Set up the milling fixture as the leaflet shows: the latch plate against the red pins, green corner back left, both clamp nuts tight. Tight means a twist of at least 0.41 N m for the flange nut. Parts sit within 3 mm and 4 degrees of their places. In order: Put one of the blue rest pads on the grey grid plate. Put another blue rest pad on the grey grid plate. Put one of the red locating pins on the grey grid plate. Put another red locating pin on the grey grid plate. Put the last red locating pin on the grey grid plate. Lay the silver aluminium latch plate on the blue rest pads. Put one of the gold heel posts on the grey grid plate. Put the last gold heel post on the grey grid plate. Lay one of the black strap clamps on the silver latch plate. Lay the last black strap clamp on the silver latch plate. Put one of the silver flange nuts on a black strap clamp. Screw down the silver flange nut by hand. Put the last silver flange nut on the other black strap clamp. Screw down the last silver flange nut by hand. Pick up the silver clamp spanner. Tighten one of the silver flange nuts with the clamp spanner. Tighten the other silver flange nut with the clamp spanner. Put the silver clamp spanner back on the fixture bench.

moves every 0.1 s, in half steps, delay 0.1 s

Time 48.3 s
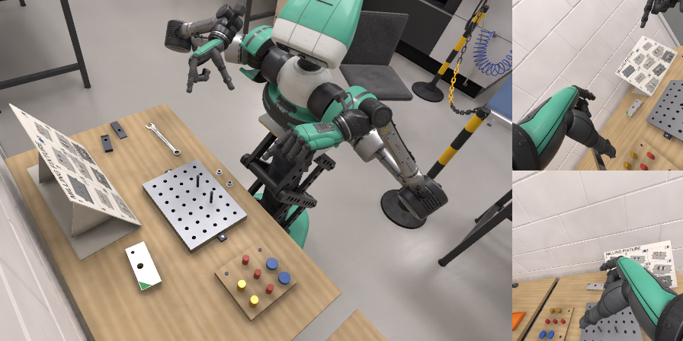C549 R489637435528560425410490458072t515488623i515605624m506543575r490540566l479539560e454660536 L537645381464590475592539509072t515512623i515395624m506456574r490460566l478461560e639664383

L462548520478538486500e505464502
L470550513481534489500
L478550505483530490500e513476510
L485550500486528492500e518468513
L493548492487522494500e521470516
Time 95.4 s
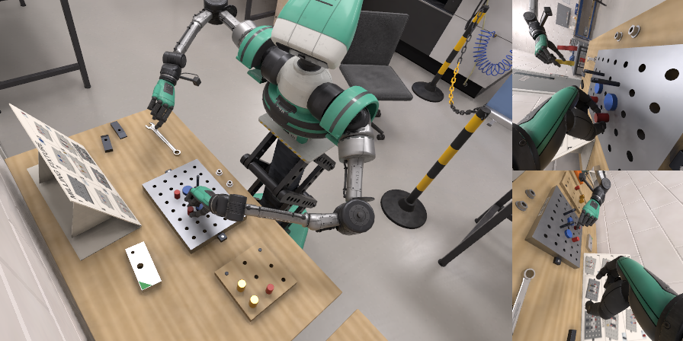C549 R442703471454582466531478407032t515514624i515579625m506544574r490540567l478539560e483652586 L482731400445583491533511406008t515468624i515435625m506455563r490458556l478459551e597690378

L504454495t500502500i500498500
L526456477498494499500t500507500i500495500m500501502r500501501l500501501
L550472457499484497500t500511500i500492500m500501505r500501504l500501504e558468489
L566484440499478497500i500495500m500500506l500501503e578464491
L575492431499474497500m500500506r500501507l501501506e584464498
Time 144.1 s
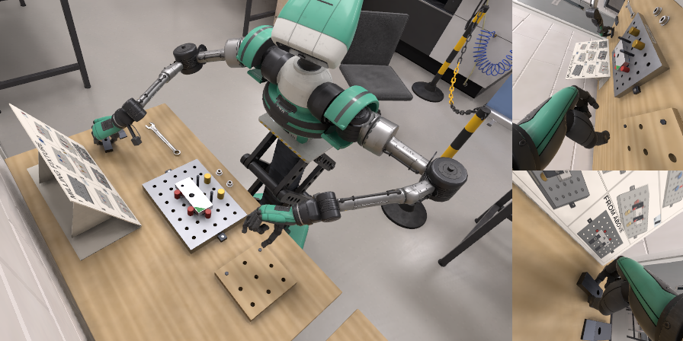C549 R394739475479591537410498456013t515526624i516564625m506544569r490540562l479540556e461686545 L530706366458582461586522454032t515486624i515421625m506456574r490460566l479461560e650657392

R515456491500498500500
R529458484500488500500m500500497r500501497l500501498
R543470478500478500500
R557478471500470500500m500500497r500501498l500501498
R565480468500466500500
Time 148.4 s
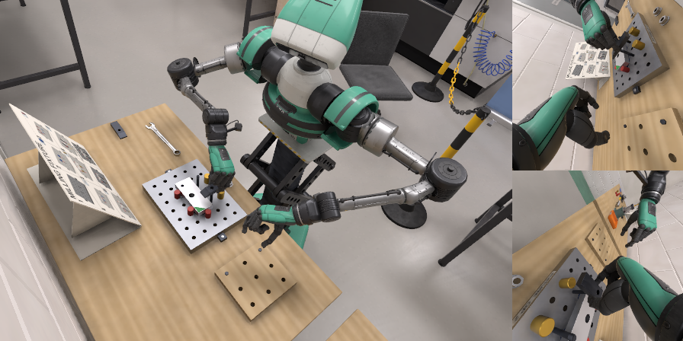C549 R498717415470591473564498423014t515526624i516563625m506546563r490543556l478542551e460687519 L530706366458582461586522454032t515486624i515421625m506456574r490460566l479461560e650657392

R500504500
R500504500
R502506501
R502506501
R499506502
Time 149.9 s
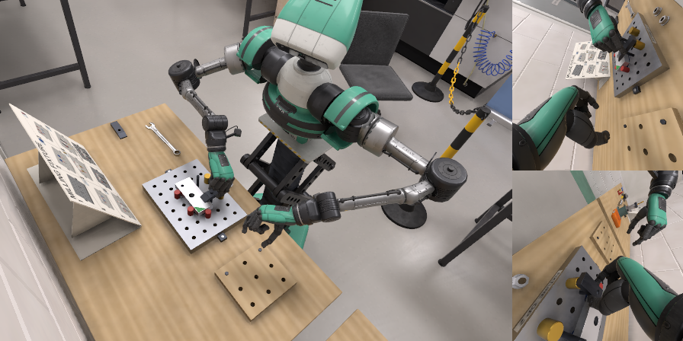C549 R498723415470592474564498423014t515526624i516563625m506546563r490543556l478542551e461689520 L530706366458582461586522454032t515486624i515421625m506456574r490460566l479461560e650657392

hold
R502500501
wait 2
Rt501510498i501491498
Rt500503499i500497499
Rt500499500i500501500
R500494500t500499500i500501500
R500474500t500498500i500502500
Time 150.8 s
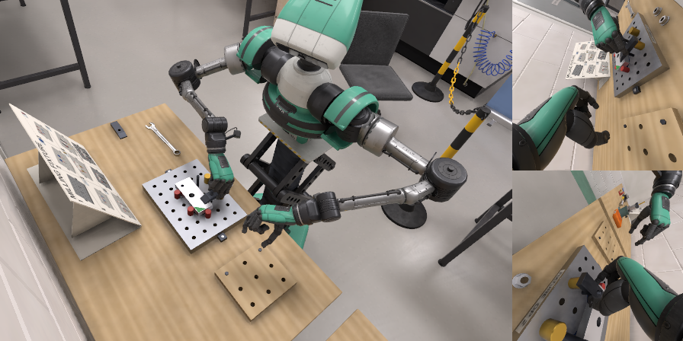C549 R499725415470592473564499423016t515524624i515565625m506546563r490543556l478542551e461690520 L530706366458582461586522454032t515486624i515421625m506456574r490460566l479461560e650657392

R497452503t500498500i500502500
R485448513500502500500t500495500i500507500m500500502r500499501l500499501
R470456524501508498500t500490500i500513500m500499505r500499502
R456476535500520496500t500492500m500500506r500498506l501498505
R445492543500530496500m500500506r500499504l501499504
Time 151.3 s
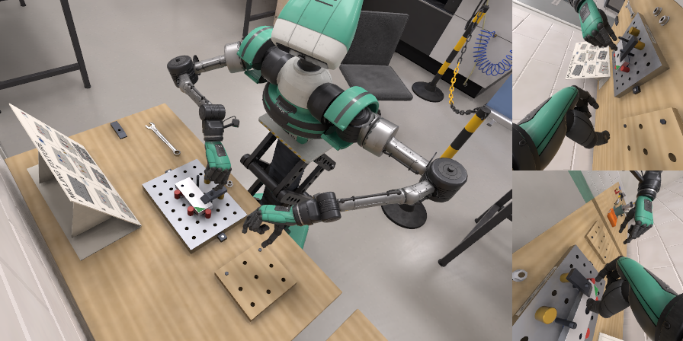C549 R493714419470592475559497419031t515515624i515577625m506545567r490542558l478540553e459685525 L530706365458582461586522454032t515486624i515421625m506456574r490460566l479461560e650657392

R434504554500534496500t500499500m500499505r500499507
R425510559500536496500m500499504r500499505l501499503e501484581
R422510561499538493500m500499503
R422510561499538493500r500500502l501499503
R422512561500536496500l500500502
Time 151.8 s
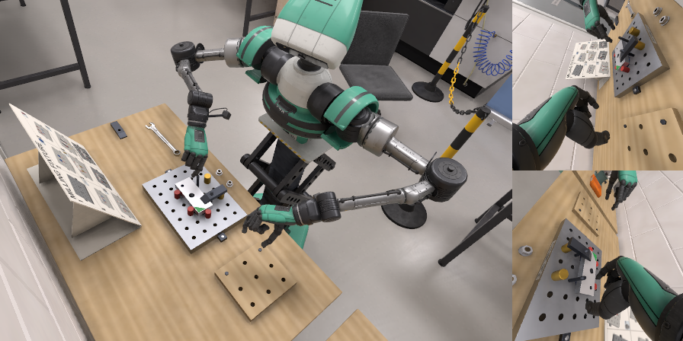C549 R475715434468593484531494405033t515514624i515579625m506544573r490540565l479539558e459683542 L530706366458582461586522454032t515486624i515421625m506456574r490460566l479461560e650657392

R420512561500536496500m500500501
R420510561501536494500
R420510561501536494500
R422510561500536496500
R421512563500536496500
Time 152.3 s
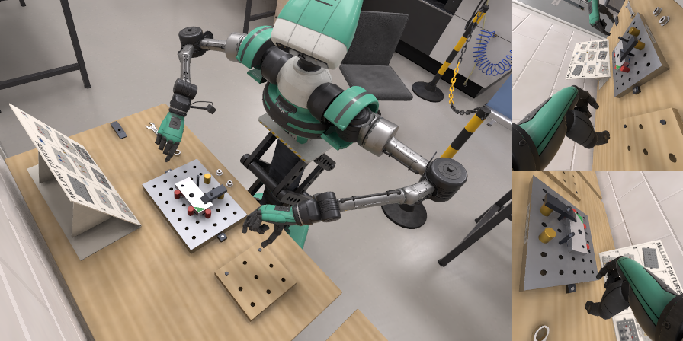C549 R452719452470595495494493400032t515514624i515579625m506544574r490540566l479539559e465675563 L530706366458582461586522454032t515486624i515421625m506456574r490460566l479461560e650657392

R420510561501536494500
R420510561501538494500
R420510561498538495500
R419512562498536495500
R419510562500536496500
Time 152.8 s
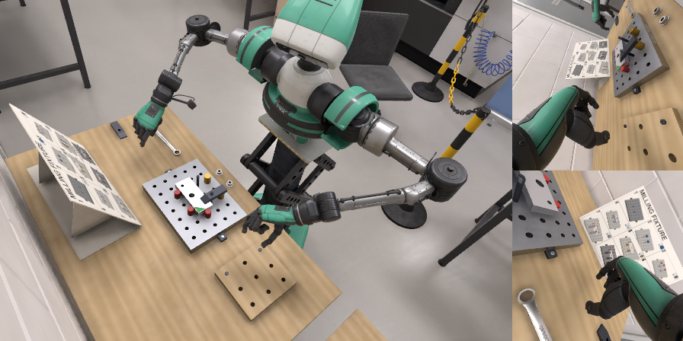C549 R432722468475597502464493407032t515514624i515579625m506544574r490540566l479539559e469669571 L530706366458582461586522454032t515486624i515421625m506456574r490460566l479461560e650657392

R419510562501536494500
R419510562501536494500
R422510561500536496500
R425510559500536496500
R431512552500536496500
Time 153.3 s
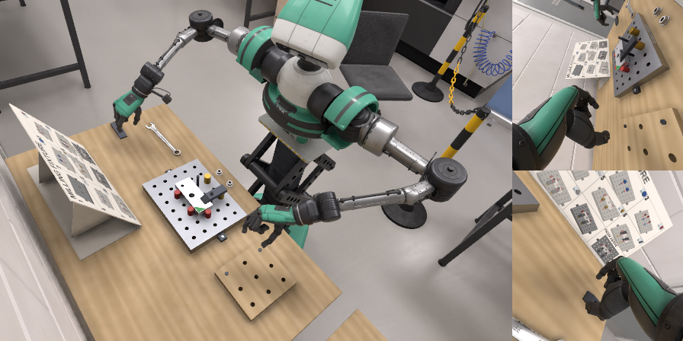C549 R411724485482598509435495424032t515514624i515579625m506544574r490540566l479539559e471666575 L530706366458582461586522454032t515486624i515421625m506456574r490460566l479461560e650657392

R443516544500528496500
R456520535501520498500
R472528523500510500500
R487534509
R497522503
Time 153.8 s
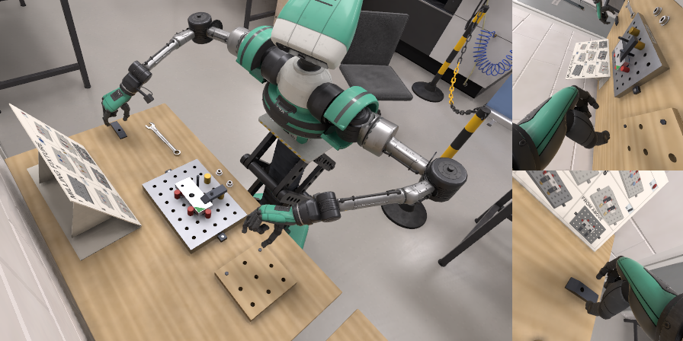C549 R399731494487598512422497438032t515514624i515579625m506544574r490540566l479539559e470668574 L530706366458582461586522454032t515486624i515421625m506456574r490460566l479461560e650657392

R500508500
hold
hold
hold
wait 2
R500512500500502500500t500505500i499495500
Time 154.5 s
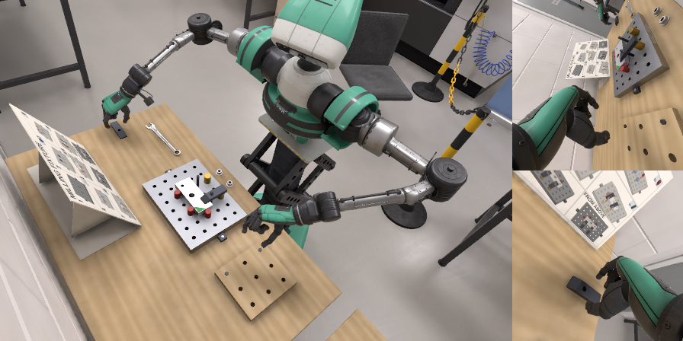C549 R399732494487598512422497438032t515514624i515579625m506544574r490540566l479539559e470669574 L530706366458582461586522454032t515486624i515421625m506456574r490460566l479461560e650657392

R500526500
R500534500t500505500i500495500
R499530502t500504500i500495500e496504494
R502518501t500504500i500495500e497498497
Ri500495500
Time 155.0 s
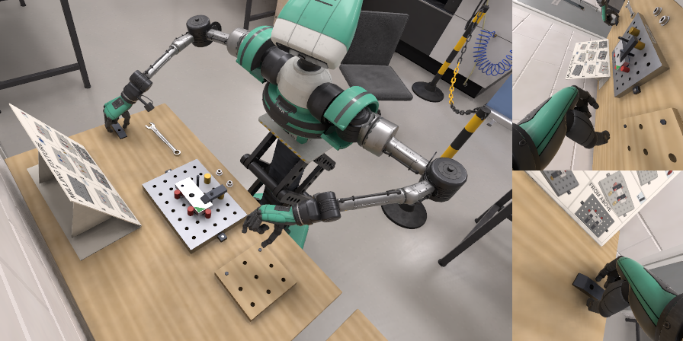C549 R399739495487598512421497439022t515520624i515572625m506544574r490540566l479539559e469670572 L530706366458582461586522454032t515486624i515421625m506456574r490460566l479461560e650657392

Rt500504500i500495500
Rt500504500i500495500
Rt500504500i500495500
Rt500504500i500495500
Rt500499500i500494500
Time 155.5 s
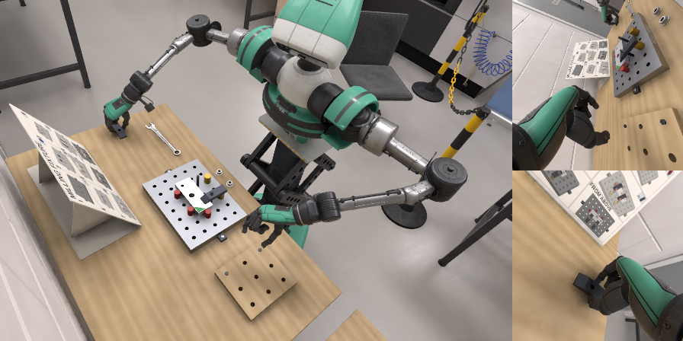C549 R399739495487598512421497439015t515525624i515566626m506544574r490540566l479539559e469670572 L530706366458582461586522454032t515486624i515421625m506456574r490460566l479461560e650657392

Rt501504499i501495499
Rt501509498i502491497m500500497r500500497l500501498
Rt501515497i502488496l501500497
Rm500500497r500500497l501501497
R500500500i502488496m500500497r500500497l501501498
R500496500m500500497r500500497l501501498
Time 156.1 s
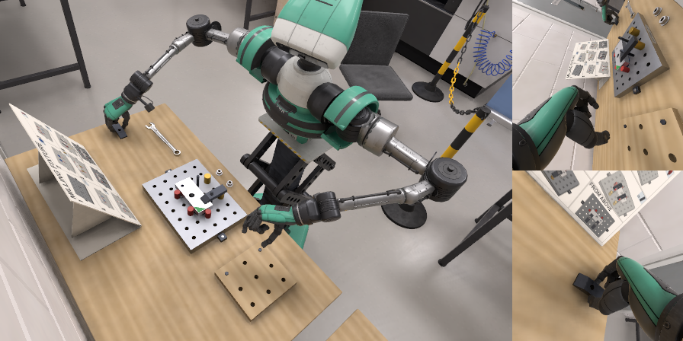C549 R399739495487598512421497439013t515526624i515564625m507544571r490540563l479539557e469670572 L530706366458582461586522454032t515486624i515421625m506456574r490460566l479461560e650657392

R506478496m500500497l500500498
R513458491500502500500m500500497r500500497l500500498
R524458480500510500500
R537470471500520500500m500500497r500501497l500501498
R550478461500528500500
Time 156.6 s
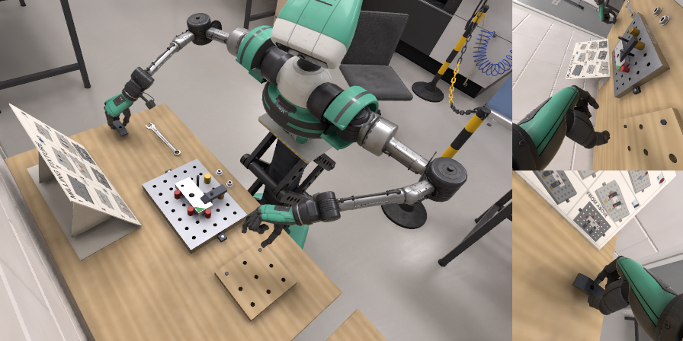C549 R402733493487598512419497441013t515526624i516564625m507544567r490540559l479540553e470669573 L530706366458582461586522454032t515486624i515421625m506456574r490460566l479461560e650657392

R557480456500534500500m500500497r500501498l500501498
R562480451500536500500
R567480449500536500500
R569480448500536500500t502514496m500501499r500501499
R568480445501536498500e474538427
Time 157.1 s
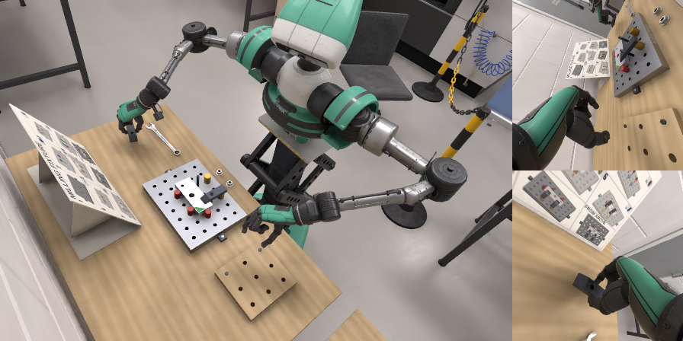C549 R417728481491599515405496468013t515526624i516564625m507544563r490541557l478541551e466675565 L530706366458582461586522454032t515486624i515421625m506456574r490460566l479461560e650657392

R568482445503536499500e474536416
R568482447503536499500
R569482448500536500500
R570482446501536498500e481504406
R564484450501532498500e470444412
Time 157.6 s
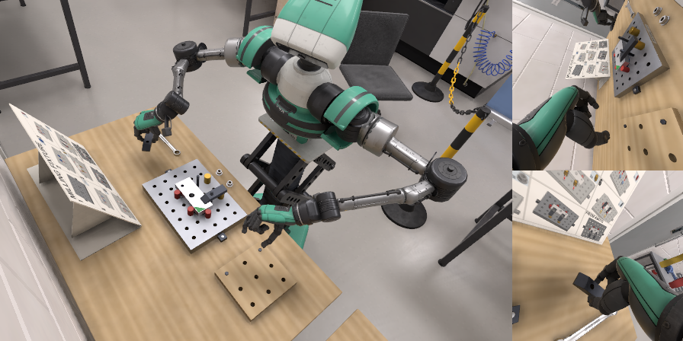C549 R436724467496599516400496501014t516526624i516564625m507545563r490542556l478541551e460685544 L530706366458582461586521454032t515486624i515421625m506456574r490460566l479461560e650657392

R554484458503526499500e468408424
R549486465503526499500e478404422
R556486459501530498500e490410414
R563482452501536498500e503414405
R567478449501538498500e516424400
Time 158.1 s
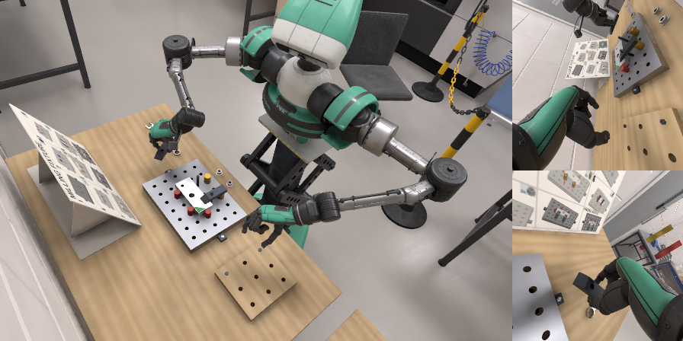C549 R451721455501599517404496528014t516526624i516564625m507545563r490542556l478541551e455666522 L530706366458582461586521454032t515486624i515421625m506456574r490460566l479461560e650657392

R569480448501536498500e526438402
R569482448501536498500e534448410
R569480450501536498500e539462414
R566480451501536498500e542472422
R562486455501534498500e541480433
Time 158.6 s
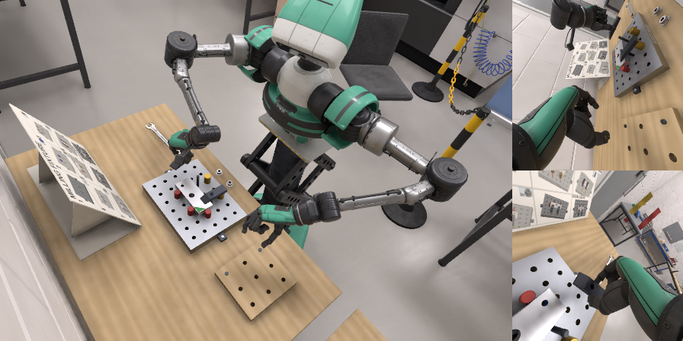C549 R470715441507599515419496559014t516526624i516564625m507545563r490542556l478541551e462650497 L530706365458582461586522454032t515486624i515421625m506456574r490460566l479461560e650657392

R553486460498532499500e541478444
R544494470498528499500e533490456
R532504477498516499500e527486468
R522516486e521488477
R510510492e511492490
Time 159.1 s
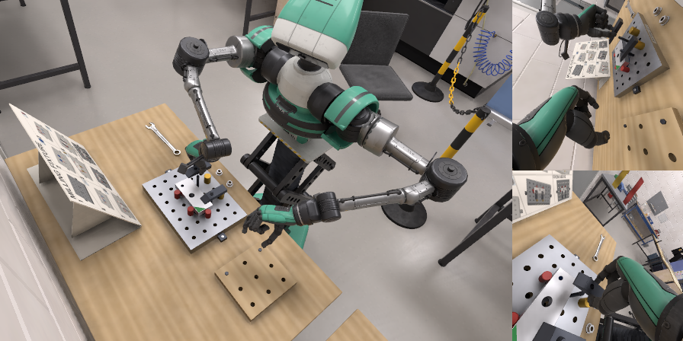C549 R484715431510599513437497578014t516526624i516564625m507545563r490542556l478541551e473645481 L530706366458582461586522454032t515486624i515421625m506456574r490460566l479461560e650657392

hold
hold
hold
hold
hold
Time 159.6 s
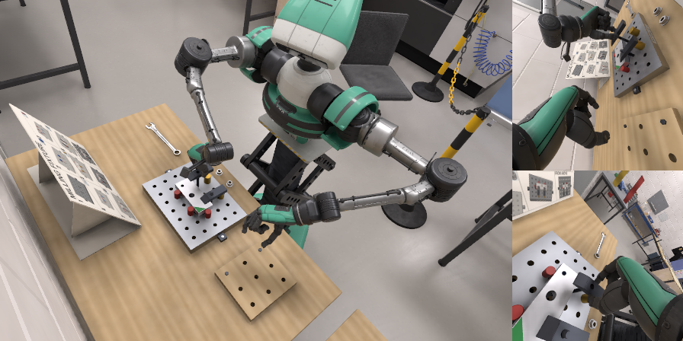C549 R485716430511599512437497577014t516526624i516564625m507545563r490542556l478541551e473645481 L530706366458582461586522454032t515486624i515421625m506456574r490460566l479461560e650657392

hold
R499502502504500495500
R499504502508498493500e509496491
R500504500506498496500
R498502499e510488492
R500504500e510486493
